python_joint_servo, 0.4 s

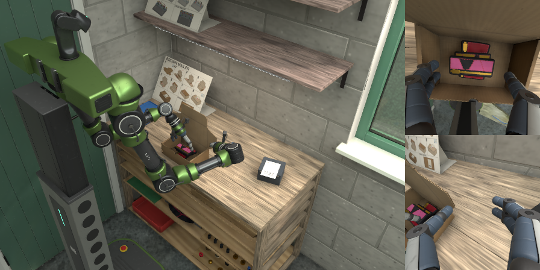R joints 25 12 88 68 -104 26, 623 -251 1027, 72 46 -53, 54 -84 0, 72, tips 0 -46 146, 12 44 147, -12 44 147. L joints -22 11 93 34 -79 107, 552 -21 953, 22 -1 -97, -2 -100 1, 119, tips 0 68 146, 12 -67 146, -12 -67 147. Torso joints 741. Camera -544 -1165 2274, 58 53 -62, 67 -74 0
right.servo_j([0.428, 0.212, 1.531, 1.183, -1.823, 0.457])
right.gripper.move(0.072)
right.move_thumb(0.000, -0.046, 0.146)
right.move_index(0.012, 0.044, 0.147)
right.move_middle(-0.012, 0.044, 0.147)
left.servo_j([-0.379, 0.201, 1.619, 0.592, -1.375, 1.862])
left.gripper.move(0.119)
left.move_thumb(0.000, 0.068, 0.146)
left.move_index(0.012, -0.067, 0.146)
left.move_middle(-0.012, -0.067, 0.147)
torso.move(0.741)

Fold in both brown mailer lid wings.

right.servo_j([0.428, 0.213, 1.530, 1.183, -1.823, 0.457])
left.servo_j([-0.382, 0.205, 1.684, 0.583, -1.434, 1.905])
left.move_index(0.012, -0.068, 0.146)
